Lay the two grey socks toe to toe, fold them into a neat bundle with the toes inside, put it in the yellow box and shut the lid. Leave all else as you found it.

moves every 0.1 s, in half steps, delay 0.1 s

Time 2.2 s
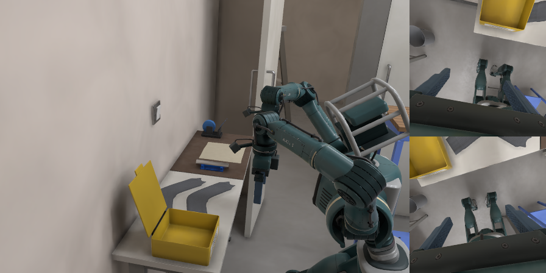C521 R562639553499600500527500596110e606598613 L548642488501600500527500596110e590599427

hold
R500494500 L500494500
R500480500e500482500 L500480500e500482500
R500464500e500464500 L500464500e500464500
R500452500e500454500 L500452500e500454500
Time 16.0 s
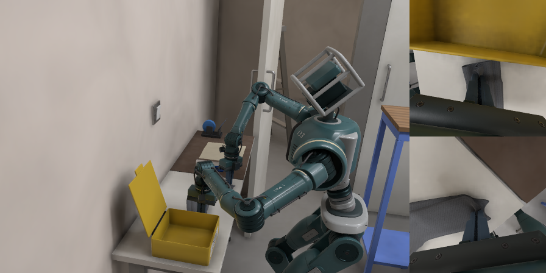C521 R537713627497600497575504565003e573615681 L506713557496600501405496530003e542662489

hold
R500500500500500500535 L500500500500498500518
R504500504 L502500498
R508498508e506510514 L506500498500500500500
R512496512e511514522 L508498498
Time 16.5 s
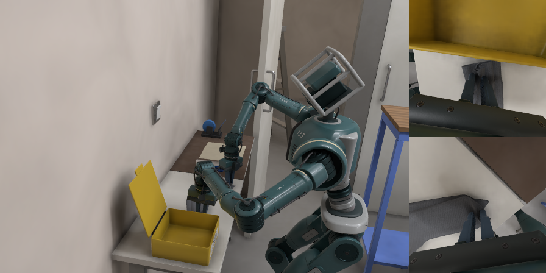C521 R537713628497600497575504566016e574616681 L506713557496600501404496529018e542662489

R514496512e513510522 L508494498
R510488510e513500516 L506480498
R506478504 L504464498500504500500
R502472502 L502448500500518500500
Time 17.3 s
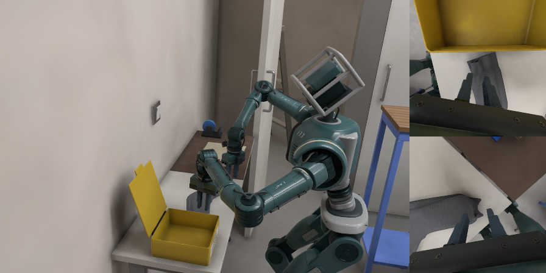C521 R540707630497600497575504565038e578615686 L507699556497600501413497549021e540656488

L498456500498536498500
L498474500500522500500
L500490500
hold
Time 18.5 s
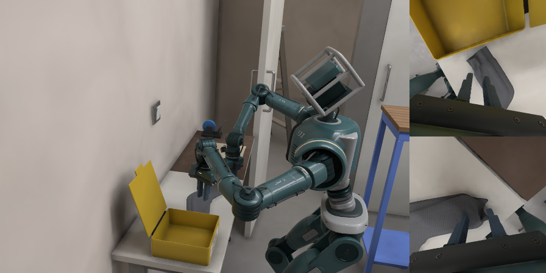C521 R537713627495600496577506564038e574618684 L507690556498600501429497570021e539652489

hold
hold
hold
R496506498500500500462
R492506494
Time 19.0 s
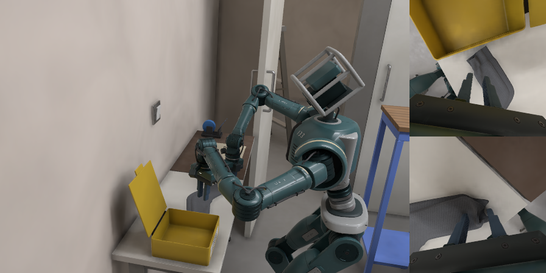C521 R537714627494600495577507563037e574620683 L507690556498600501429497570021e539652489

R490504490
R490504490
R492506492
R494506494
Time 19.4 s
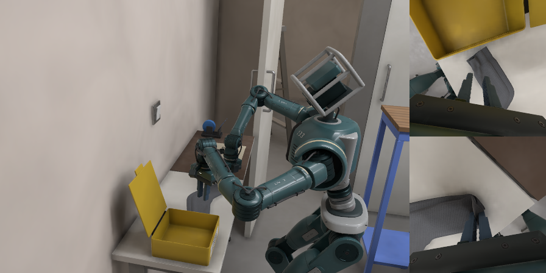C521 R535714625494600495577508563004e573620682 L507690556498600501429497570021e539652489

R496506498
hold
hold
R492486494500498498500 L495498482498518498516
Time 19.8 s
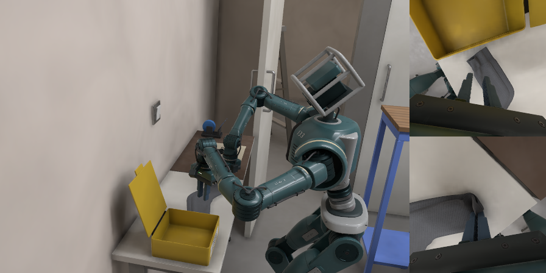C521 R534714624494600495577508563004e572620681 L507690556498600501429497570021e539652489

R484466489502496498500 L493494464498540498500
R471444481502492498500 L490492450498552498500
R463432473502488500500e493472474 L492492446498558500500
R451436468502486498500e485480462 L492492446498558500500
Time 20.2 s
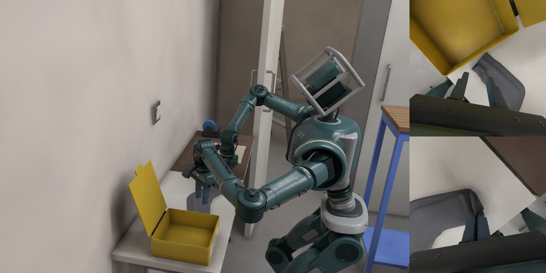C521 R530706621495600496575506566003e571618679 L505689549499600501451499587037e541651485

R443446460502482498500e476492451 L490492448498556498500
R436462450502480498500 L491494456498546498500
R436478442502478498500 L495496466498534498500
R444498434504476498500 L497498482500520500500
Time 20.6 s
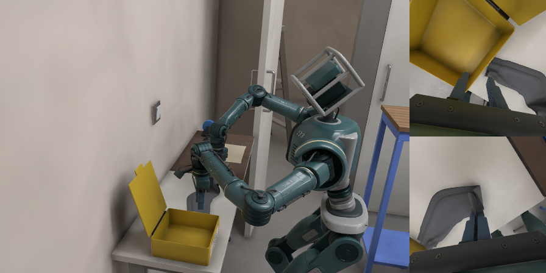C521 R518696612498600497566504575003e567616669 L504687539500600500486500599037e545649479

R452514428504476500500 L500500494500508500500
R460534431502480500500 L500500500
R466548441502482500500
R474556455502486500500
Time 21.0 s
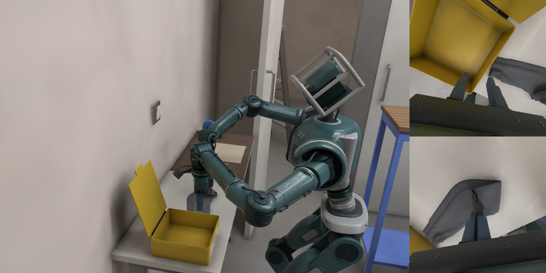C521 R508700598500600499553501585003e560624652 L504687537500600500492500600037e546649478

R483554469502492500500
R489546482500496500500
R494534490500496502500
R496518494
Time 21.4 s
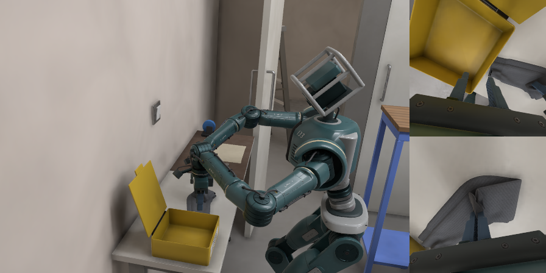C521 R505710592501600500548500588003e557634641 L503687537500600500492500600037e546649478

hold
hold
hold
R498498496500500500538
R494498490
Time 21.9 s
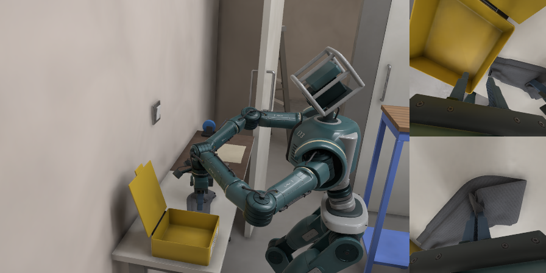C521 R504711591500600500547500588003e557635640 L503687537500600500492500600037e546649478

R491496482
R489494480
R489494478
R487494476
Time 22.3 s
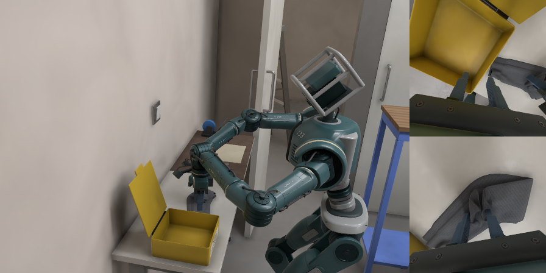C521 R502710588500600500547500588037e557636636 L503687537500600500492500600037e546649478

R487490476
R489482480
R494464490
R502444504
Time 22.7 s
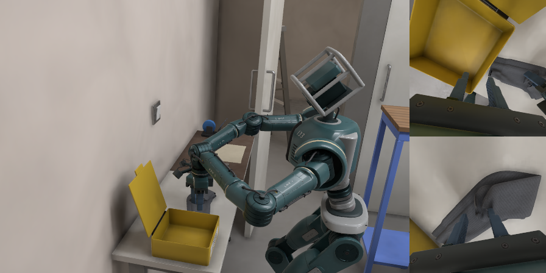C521 R500707583500600500547500588041e558638629 L503687537500600500492500600037e546649478

R515432528500498500500
R528432551500494500500e505430578
R538448573500494500500
R547466586500494498500
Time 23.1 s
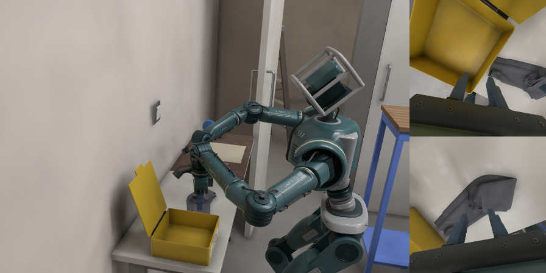C521 R504694590499600500545500589041e558627638 L503687537500600500492500600037e546649478

R549478590500492498500
R549480592500492498500
R551482592500492498500
R551482592500492498500e545474593 L500500504
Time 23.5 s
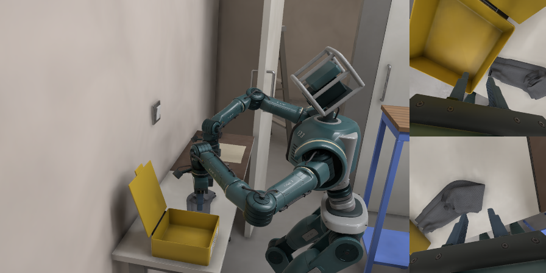C521 R514689609500600500540500591041e563618660 L503687537500600500492500600037e546649478

R551484592500492500500e551476588 L503504518502500500500
R549482594500492500500e557478584 L505510536504500500500
R549484592500492498500 L508516556506500500500
R549484592500492498500 L508522566508500502500
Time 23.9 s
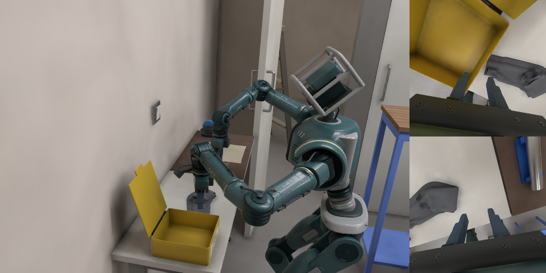C521 R524685629499600500535501594041e574613679 L504688542500600502492498600037e545650480

R549484592502492498500 L508538560508500502500
R549482590502494498500 L507554544
R547484582500494500500e572498558 L503560524502500500500
R541486575500494500500 L500556508502500500500e504514500
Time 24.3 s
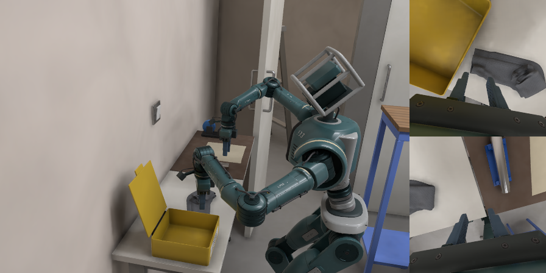C521 R535681647500600500530500595041e588612695 L506697553499600506492494599037e542654485

R532488561500494500500 L500544500
R526492547502496498500 L500532498
R515496528 L500518500
hold
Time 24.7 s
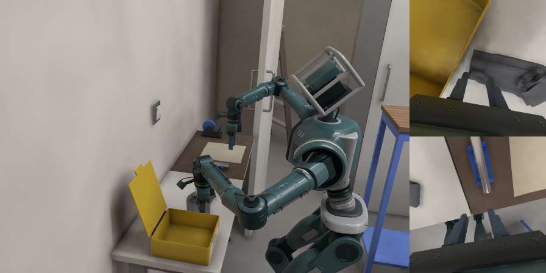C521 R541679659500600500526500596041e600613704 L506706554500600507492493599037e543657485

R500498500500500500500
hold
L498502500
L494514498500496500500
L490530496500490500500
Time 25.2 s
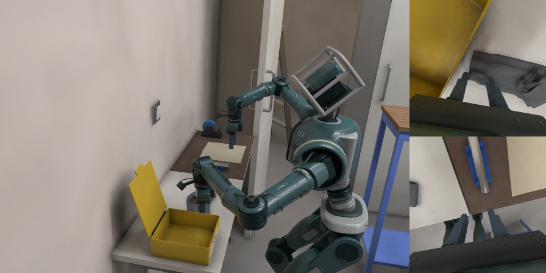C521 R541679660500600500526500596041e601613704 L505706554499600507492493599037e543657485

L490538494500490500500
L494536496500492500500
L496528498
L498520500
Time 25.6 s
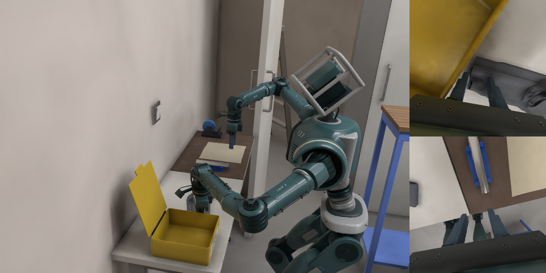C521 R541679660500600500526500596041e601613704 L504714553499600507485493599037e543660485

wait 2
R498502500
hold
L500506500500500500463
L500506504
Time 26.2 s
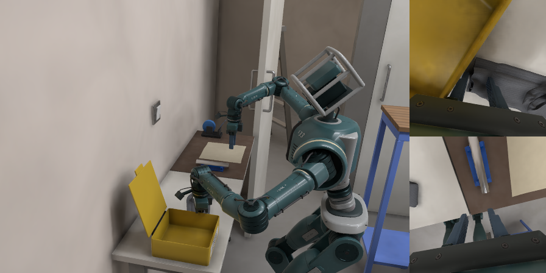C521 R541679660500600500526500596041e601613704 L504715553499600507485493599037e544661485

L500506510
L498506512
L498508514
L498508512
